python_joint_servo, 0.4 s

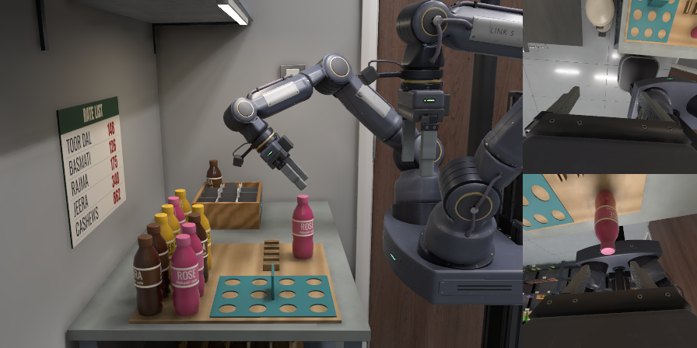R joints -19 52 11 67 1 106 42, 398 6 211, -68 6 -73, -8 -100 0, 74. L joints -8 -26 -15 104 -27 98 -10, 218 382 335, 0 0 -100, 0 -100 0, 110. Torso joints 536. Base. Camera 438 1218 510, 5 -97 -23, -100 -5 -2
right.servo_j([-0.336, 0.904, 0.196, 1.167, 0.014, 1.847, 0.737])
right.gripper.move(0.074)
left.servo_j([-0.144, -0.455, -0.269, 1.814, -0.470, 1.715, -0.182])
left.gripper.move(0.110)
torso.move(0.536)
base.move(0.000, 0.000, 0.000)

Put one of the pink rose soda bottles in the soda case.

right.servo_j([-0.405, 0.807, 0.202, 1.288, -0.138, 1.691, 0.651])
right.gripper.move(0.045)
